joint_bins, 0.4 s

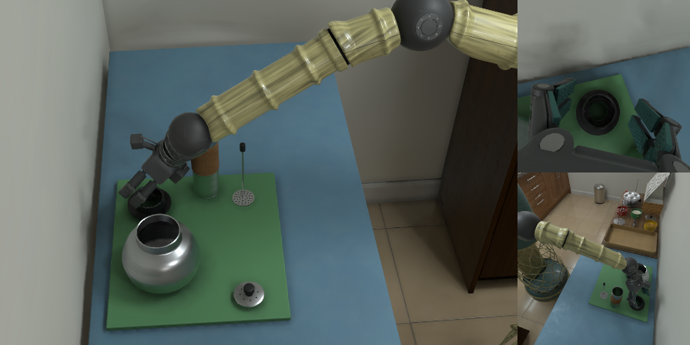R joints 111 -3 22 51 122 42 66, 1103 -79 93, 52 -21 -83, -37 -93 0, 96. Torso joints 639. Camera 740 1062 1317, 7 -70 -71, -99 -10 0

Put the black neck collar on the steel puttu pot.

120 127 127 124 125 124 130 191 128
